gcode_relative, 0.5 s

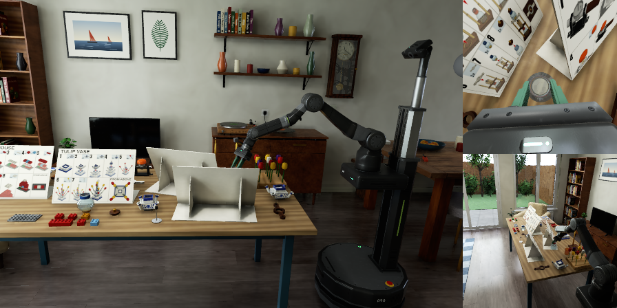R 857 20 168, 47 24 -85, 46 -89 0, 41. Base. Camera 991 1730 732, -6 -96 -27, -100 5 3

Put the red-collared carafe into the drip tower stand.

G91 G1 X0.1 Y-0.4 Z6.0 A0.0 B0.0 C0.0 S30.5
